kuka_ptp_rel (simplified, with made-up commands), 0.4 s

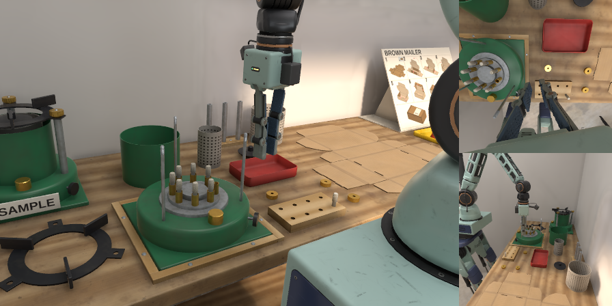R joints -20 20 -30 122 14 42 -35, 421 -42 140, -1 -1 -100, 29 -96 1, 22. Torso joints 407. Base. Camera -112 361 398, 79 -48 -39, -50 -87 5

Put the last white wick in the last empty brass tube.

PTP_REL {A1 12.05, A2 -0.07, A3 -1.32, A4 6.14, A5 3.02, A6 -5.71, A7 -11.17}
